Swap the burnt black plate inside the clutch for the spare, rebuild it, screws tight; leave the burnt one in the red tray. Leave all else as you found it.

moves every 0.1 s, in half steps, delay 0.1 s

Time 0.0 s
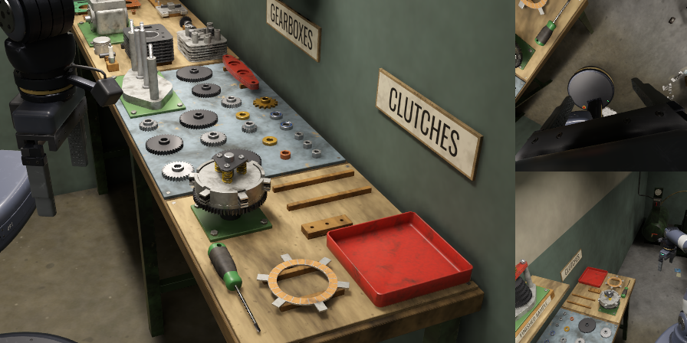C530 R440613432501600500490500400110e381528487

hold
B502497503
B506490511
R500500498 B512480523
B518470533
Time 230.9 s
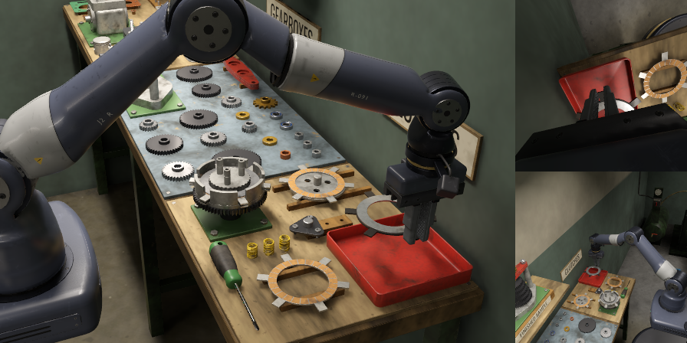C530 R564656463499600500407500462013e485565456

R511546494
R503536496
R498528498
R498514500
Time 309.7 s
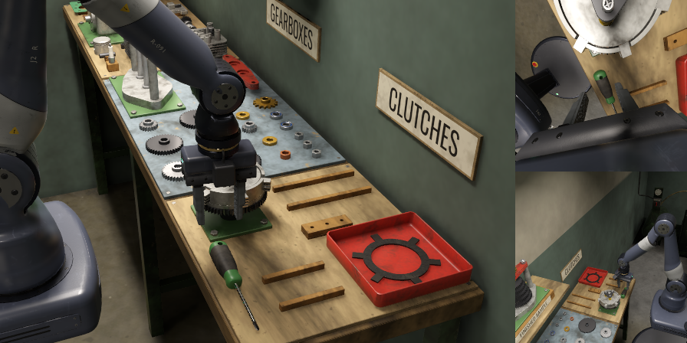C530 R486658478499600500596500529052e438531460

R500538498500492500500
R498518498
hold
hold
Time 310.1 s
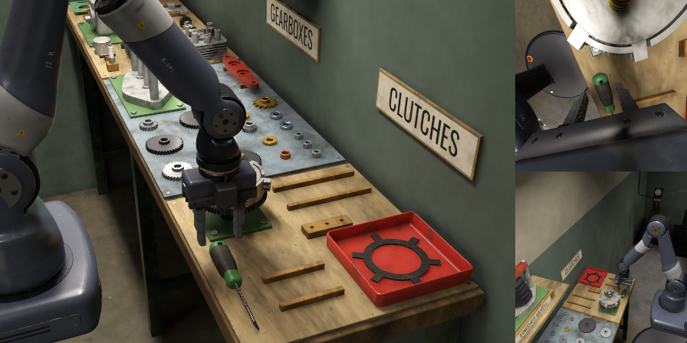C530 R486666477499600500594501535052e447534463

hold
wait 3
R502522500
R504546501
R502552498
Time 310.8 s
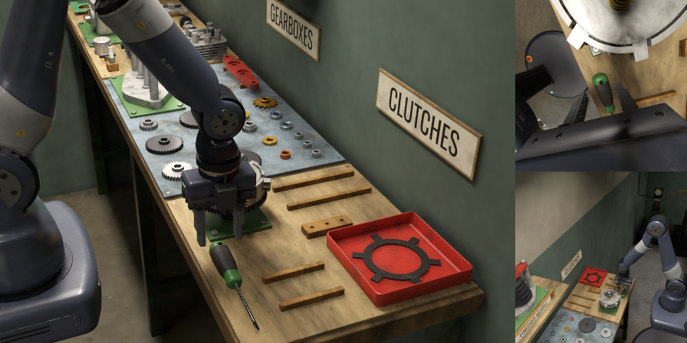C530 R486667477499600500594501535052e448535464

R500544498
R498526498
R500508500
hold
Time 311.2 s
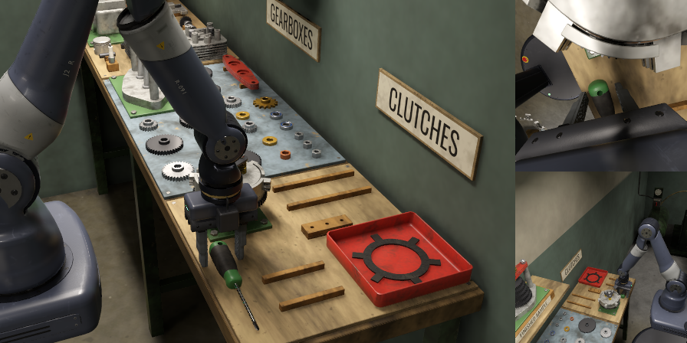C530 R487677477499600500594501535052e457540466

R500500500500500500494
hold
hold
R498498498500500500494
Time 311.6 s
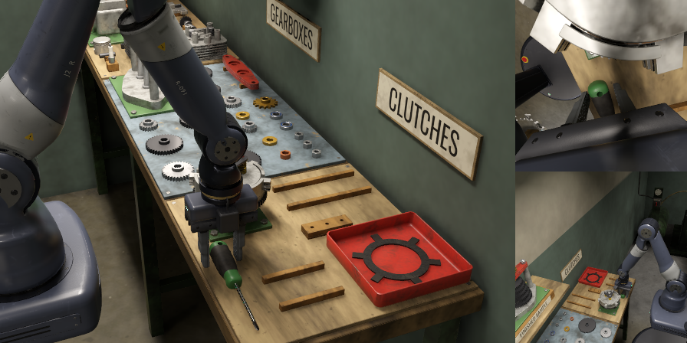C530 R487677477499600500594501535046e457540467

hold
R500498500500500500494
R500500500
R500500500500500498494
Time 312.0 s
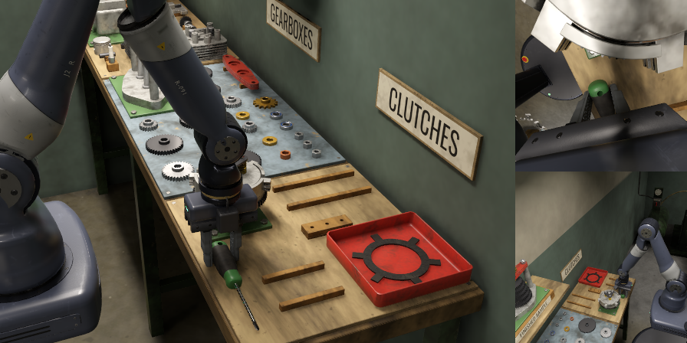C530 R487677477499600500594501535036e457540467

hold
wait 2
R498498498500500500494
hold
hold
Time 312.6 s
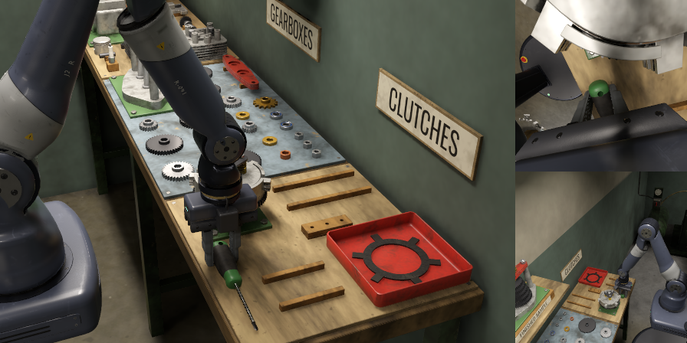C530 R487677477500600500594500535033e457540467

R500500500
R500494500
R500470500
R500440500
R500408500
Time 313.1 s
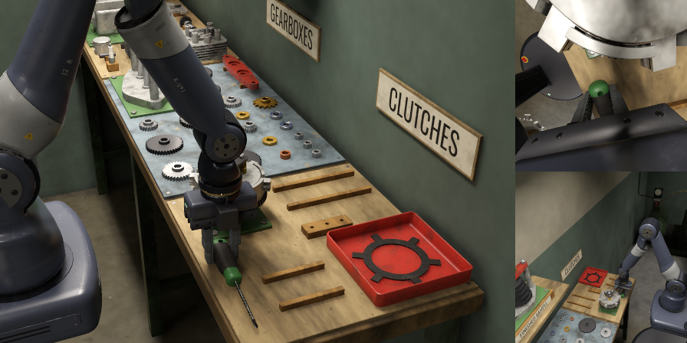C530 R487674477500600500594500535033e455539466

R502388502
R510380512502500502500
R522388528508498503500
R541412556513498506500
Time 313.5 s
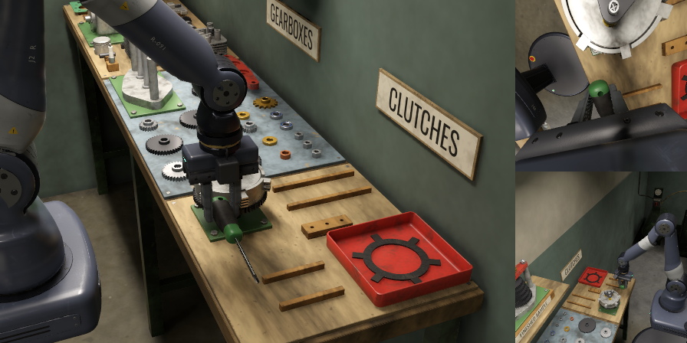C530 R487651479500600501594500535033e436530459

R557440579519498507500
R569470595525498510500
R569490603527498509500
R566504611529498509500
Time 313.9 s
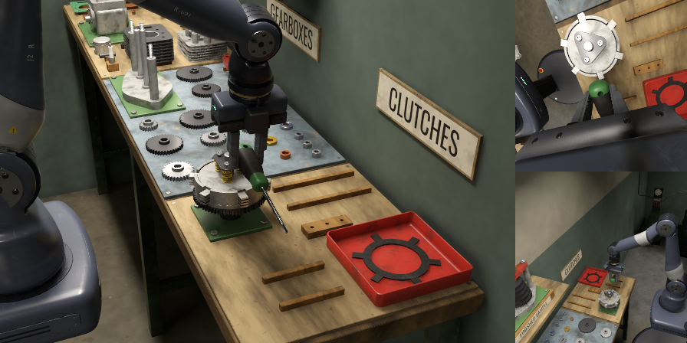C530 R498637494494599514593501536033e438531461

R558510613529498509500
R547518616531500511500
R538524620532500512500
R529534615531502511500
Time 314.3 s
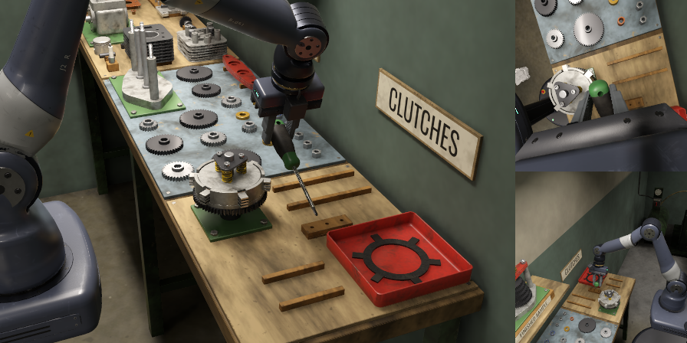C530 R511639519485593534592500538033e455540470

R523542603527502511500
R515550567519502505500
R509552532512502502500
R506534501
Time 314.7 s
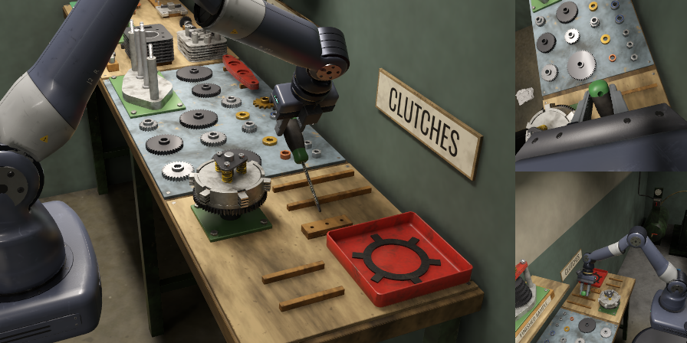C530 R516646539479584550592501538033e467551479

R507510483500500500500
R511484469490500496500
R515468462481500493500
R516464456475500490500
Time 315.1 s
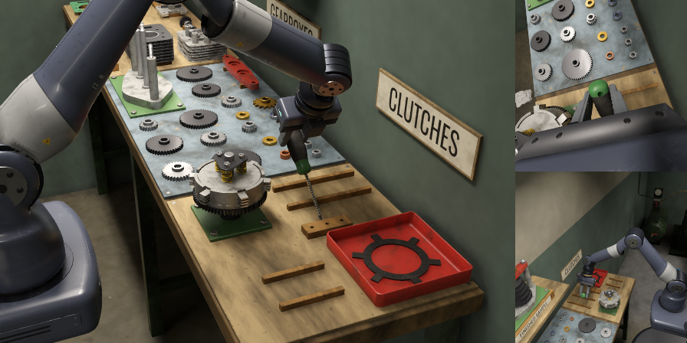C530 R518650539479583551593500538033e469553479

R516468454475500490500
R516470456477498490500
R518474456477498490500
R516478454479500492500
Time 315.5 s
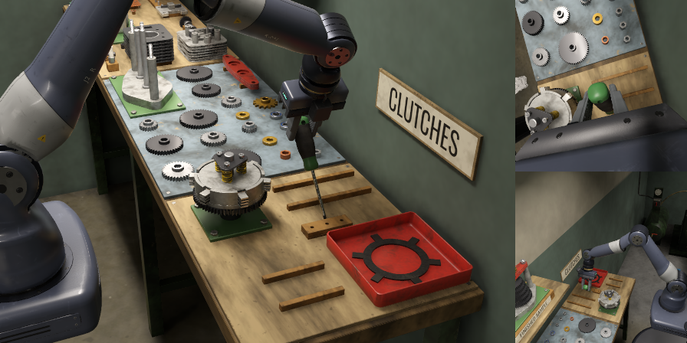C530 R522643530486592536593500538032e464548476

R516480454479502492500
R516484454479502492500
R515486458479500492500
R515488458481500493500
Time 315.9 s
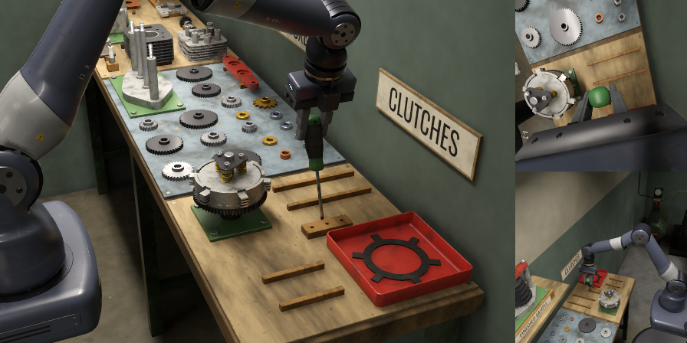C530 R526639520492597521593500537032e462546475

R515492460483500493500
R513494462483500493500
R512494464483500493500
R512496468485500493500
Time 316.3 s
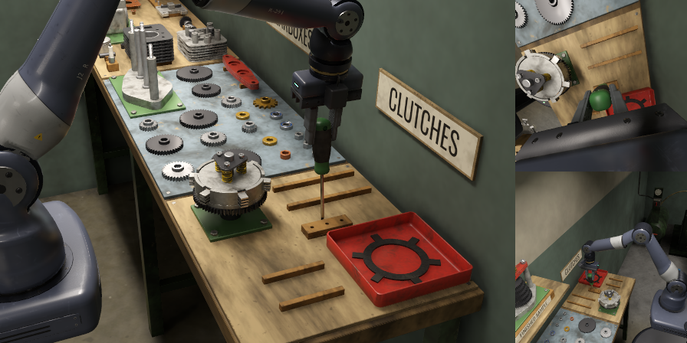C530 R529637512497600509593500537032e461545474

R511496473489498496500
R504494487492498497500
R498492502494500497500
R495492505496500497504
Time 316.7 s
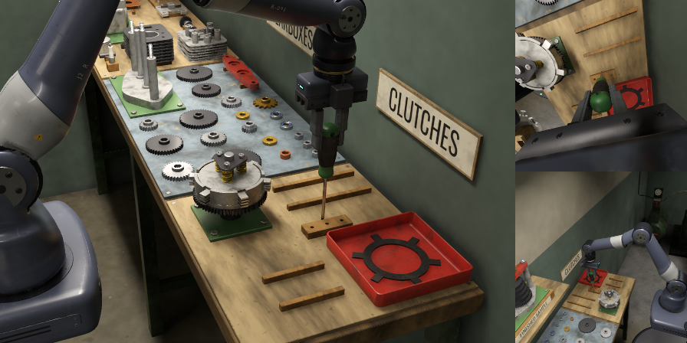C530 R531636507500600501592500538032e461545474

hold
hold
R498498498502500500500
hold
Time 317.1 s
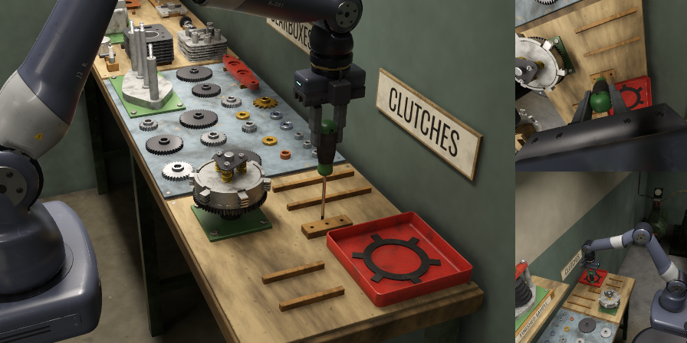C530 R531636508501600499592500538031e461545474

hold
hold
R500472500500494500490
R500442500500486500500
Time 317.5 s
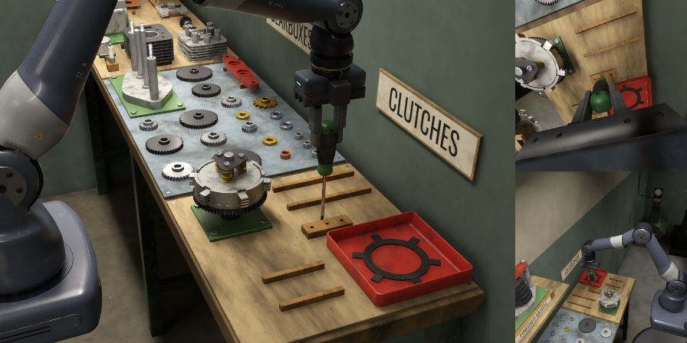C530 R531636507500600500592500538031e461545474

R498412500500478500500
R496394499500470500500
R486386500500462500500
R471392503500456500500
